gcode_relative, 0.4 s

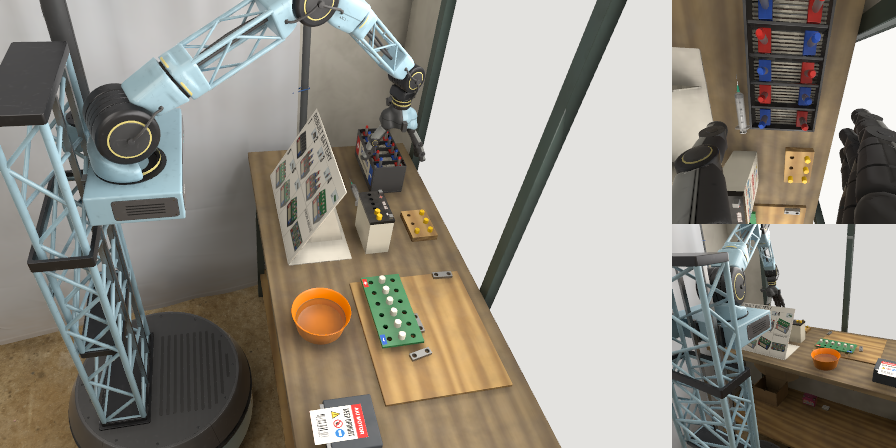R 815 290 159, 0 0 -100, 100 0 0, 152, tips 0 -90 177, 30 97 176, 0 88 179, -30 95 177. Base. Camera 257 -1061 1168, 20 70 -68, 98 -21 8

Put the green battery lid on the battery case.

G91 G1 X-0.5 Y-1.9 Z1.4
M100 (thumb) 0.0 4.0 -0.4
M100 (index) 0.0 -6.1 0.3
M100 (middle) 0.0 -2.7 -0.3
M100 (ring) 0.0 -8.0 1.5
